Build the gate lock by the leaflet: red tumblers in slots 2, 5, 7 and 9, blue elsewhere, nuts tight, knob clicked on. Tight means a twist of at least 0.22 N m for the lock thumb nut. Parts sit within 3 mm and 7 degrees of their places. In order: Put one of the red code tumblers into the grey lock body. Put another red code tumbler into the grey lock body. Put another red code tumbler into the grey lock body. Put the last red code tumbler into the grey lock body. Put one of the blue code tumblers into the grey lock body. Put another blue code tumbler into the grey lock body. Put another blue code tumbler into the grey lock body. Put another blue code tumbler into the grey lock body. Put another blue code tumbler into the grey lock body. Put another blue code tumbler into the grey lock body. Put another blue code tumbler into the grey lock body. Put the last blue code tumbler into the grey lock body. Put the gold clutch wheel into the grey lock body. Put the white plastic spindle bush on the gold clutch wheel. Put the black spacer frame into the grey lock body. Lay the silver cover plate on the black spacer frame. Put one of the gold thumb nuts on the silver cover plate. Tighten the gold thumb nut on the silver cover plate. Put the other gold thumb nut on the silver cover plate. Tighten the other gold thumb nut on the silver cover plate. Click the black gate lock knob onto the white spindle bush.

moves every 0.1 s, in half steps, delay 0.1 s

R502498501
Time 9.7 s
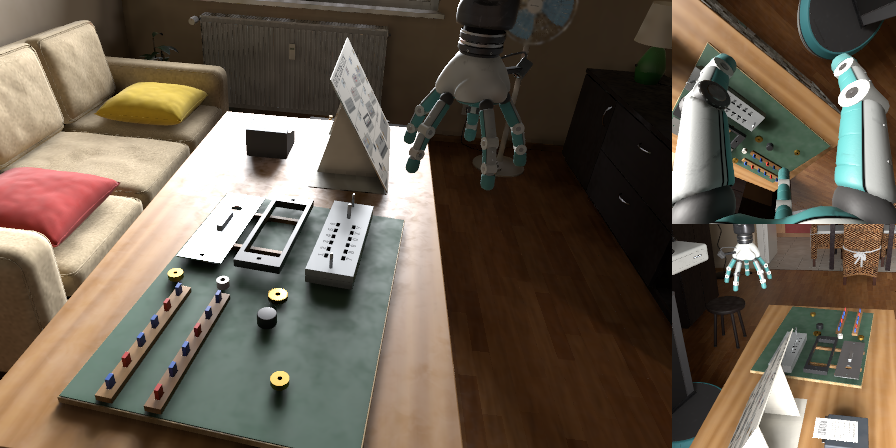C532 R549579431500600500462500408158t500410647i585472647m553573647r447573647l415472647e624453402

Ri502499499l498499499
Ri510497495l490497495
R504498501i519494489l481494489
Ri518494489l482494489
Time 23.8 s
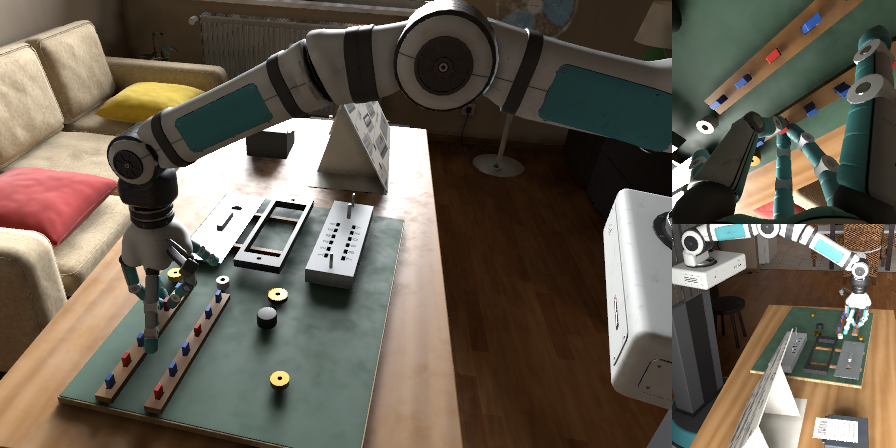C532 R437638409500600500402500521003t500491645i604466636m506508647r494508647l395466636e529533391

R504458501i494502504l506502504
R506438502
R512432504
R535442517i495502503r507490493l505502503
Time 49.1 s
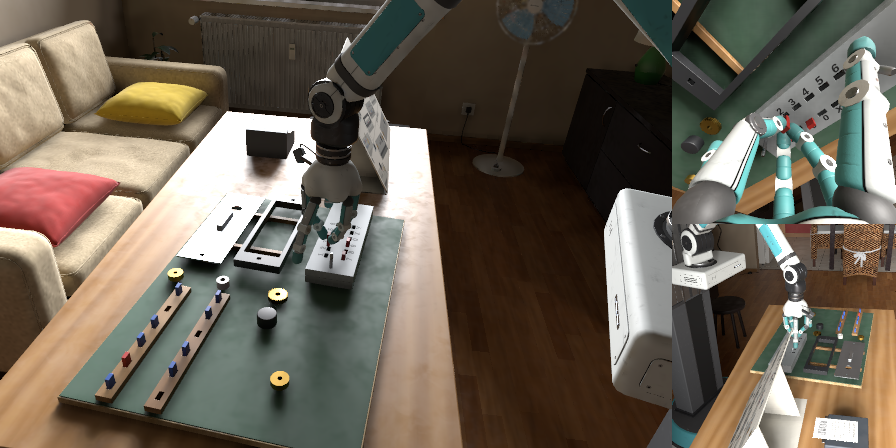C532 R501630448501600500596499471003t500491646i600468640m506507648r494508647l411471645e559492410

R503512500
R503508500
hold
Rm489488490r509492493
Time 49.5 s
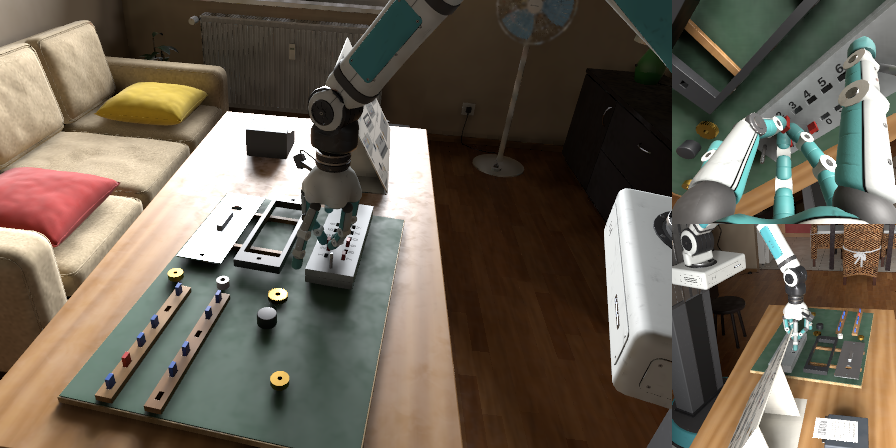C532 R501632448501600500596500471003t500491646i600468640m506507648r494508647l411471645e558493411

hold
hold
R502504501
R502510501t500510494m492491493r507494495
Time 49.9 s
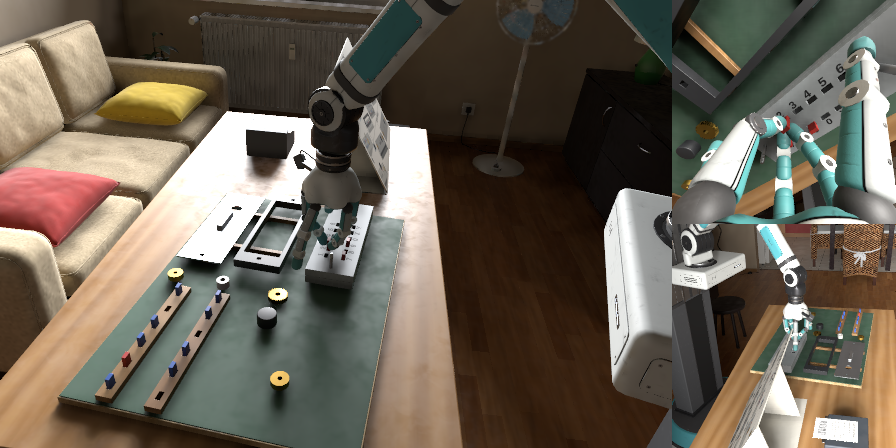C532 R501632448500600500596500471003t500491646i600468640m506508648r494508647l411471645e558493411

R502510501t500503499m497497498r502498499
Rt500499500m501500500r500501500
R503500500m501500500
Rt500499499m501501499r500501499
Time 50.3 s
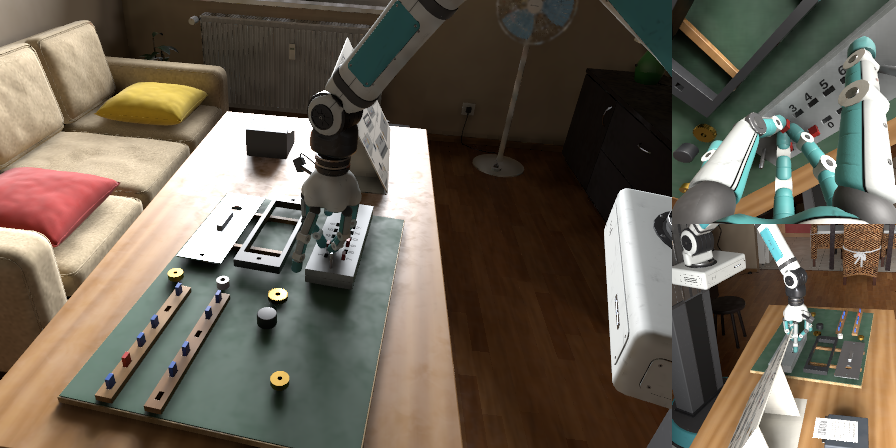C532 R501634448500600500596500471006t500489647i600468640m506508648r493509648l411471645e558494411

Rm501501500
Rt500497500m502503500r498502500
Rt500493500i504499497m505507500r497505500l492497496
Rt500491500i507498495m506509499r497506500l487496492
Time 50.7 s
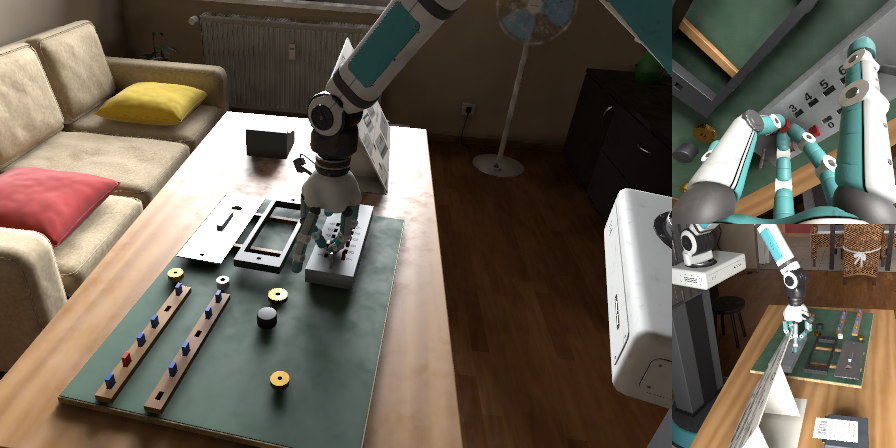C532 R501634448501600500596500471011t500486646i600467640m508511647r491511647l410471644e558494411

Rt500495500i510497492l487496492
Ri507498494m502503500l488496492
Ri506498495m500500501r499501500l491497494
Ri504498496l493498495
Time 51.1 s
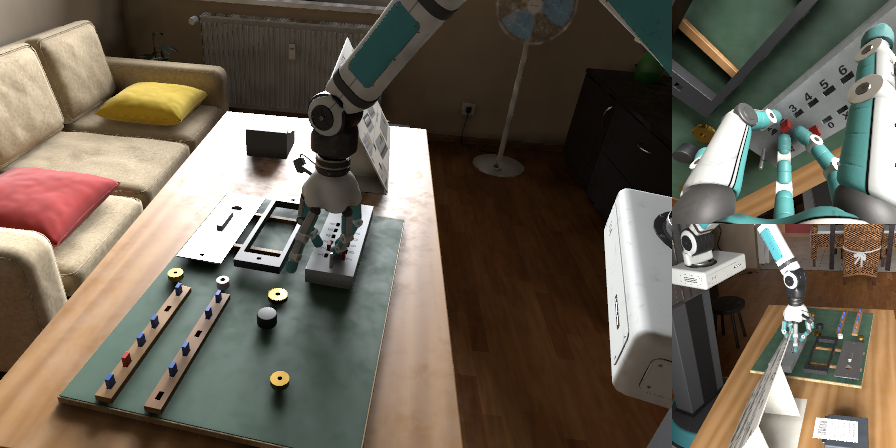C532 R501634448501600500596500471022t500481646i609465633m512516646r489515647l394466635e558494411

R501496498t500499500r499501499l494498495
R501476498i502499498r499501500l495498496
R498456496499496502500m501501500r499502500
R481450479499474502500t500499500
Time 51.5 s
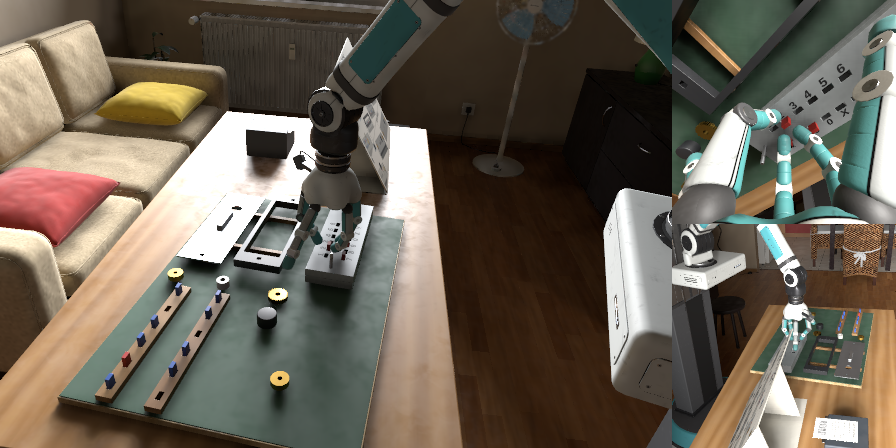C532 R501629448500600500596500472023t500480646i612463629m512516647r488516647l387463629e559492410

R460458461500446500500
R440474440500420500500
R429490429500404500500
R424498425500398500500
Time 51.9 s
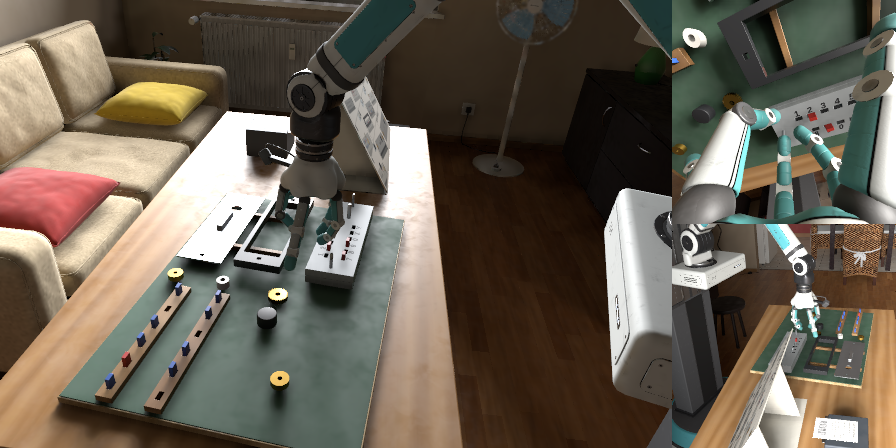C532 R489624436500600500597500525025t500479646i613463629m512517647r488517647l387463629e556491403

R426500423500398500500
R426498423499398502500
R427498424497396500500
R426498426499396502500
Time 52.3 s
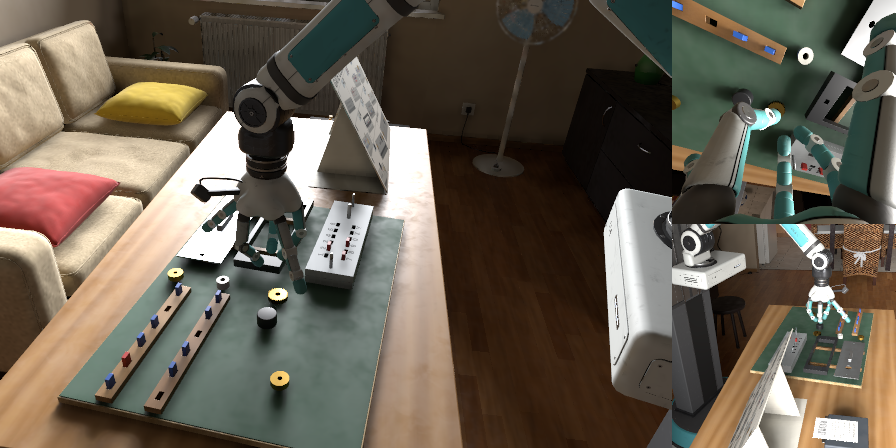C532 R472624420501600500552500586025t500479646i613463629m512517647r488517647l387463629e548497396

R424498425499398502500
R424498425499398502500
R426498426499396502500
R427498424499396502500
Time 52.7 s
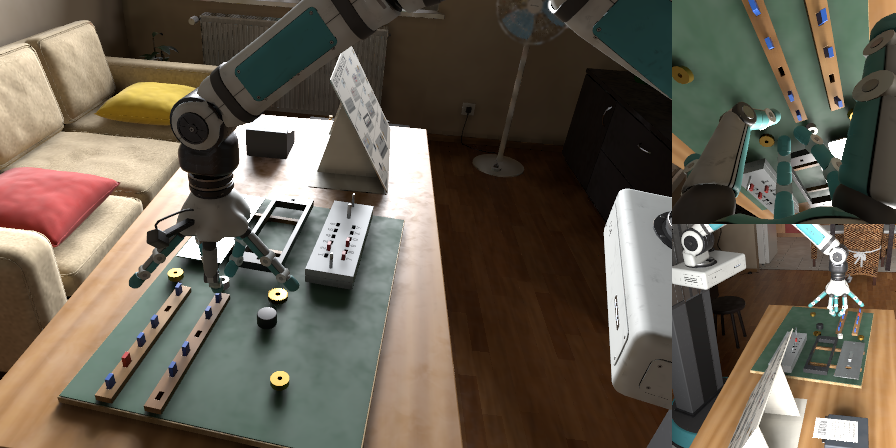C532 R456624403500600500478500597025t500479646i613463629m512517647r488517647l387463629e540505388

R427498424500398500500
R426498426500398500500
R427500427499398502500
R435512433499406502500
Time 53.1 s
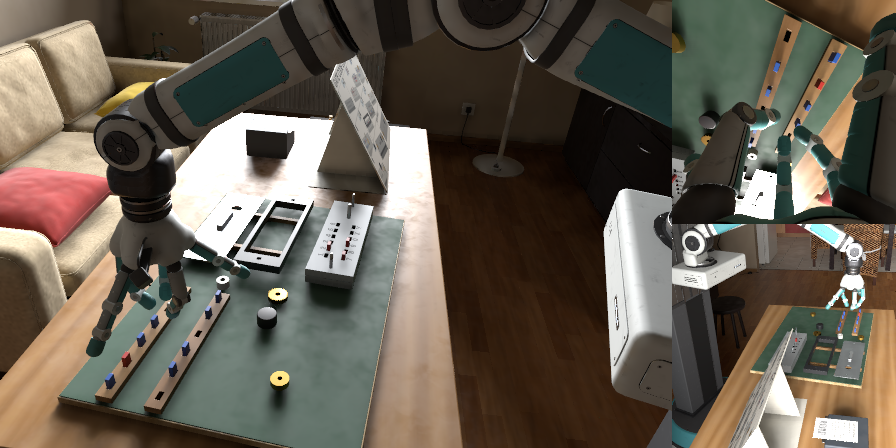C532 R439624387501600500416501555025t500479646i613463629m512517647r488517647l387463629e532519381

R447526445499422502500
R469540468499454502500
R490544490
R500526500
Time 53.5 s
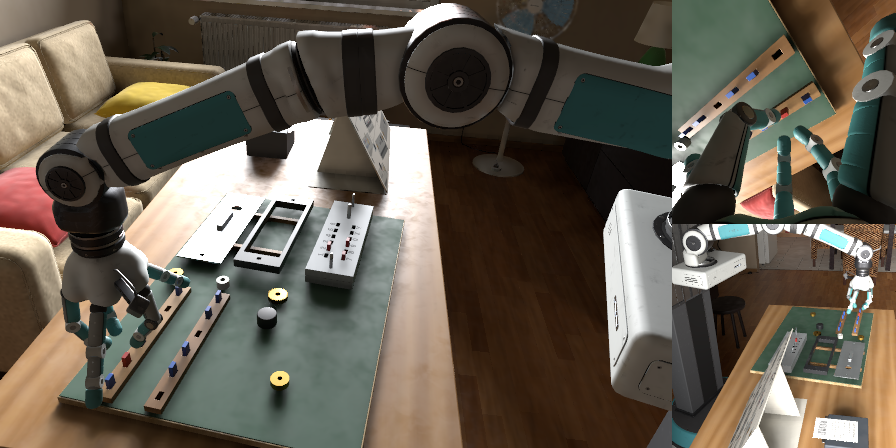C532 R431632379501600500402501520025t500479646i613463629m512517647r488517647l387463629e527534377

hold
hold
R504498501500500500500
hold
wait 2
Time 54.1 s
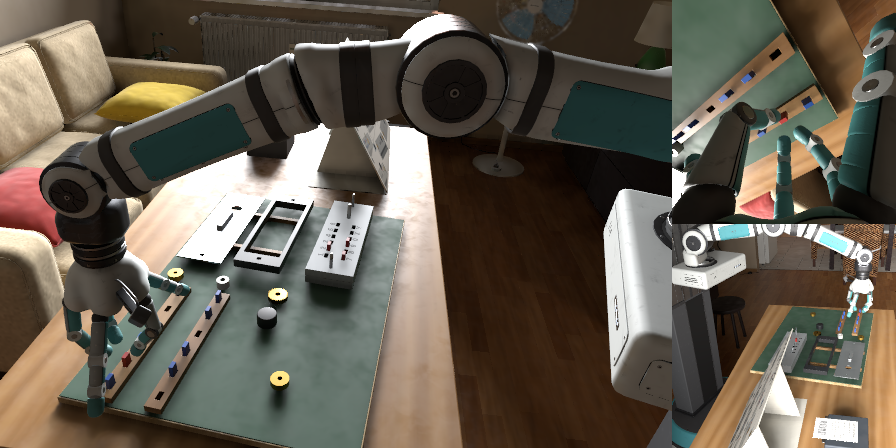C532 R431633379500600500402500521025t500479646i613463629m512517647r488517647l387463629e527535377

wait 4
R505512504
R505526504t500501500m498498499r501498500
R503524502t500505500m496495499r503496500
R502510501r503496500
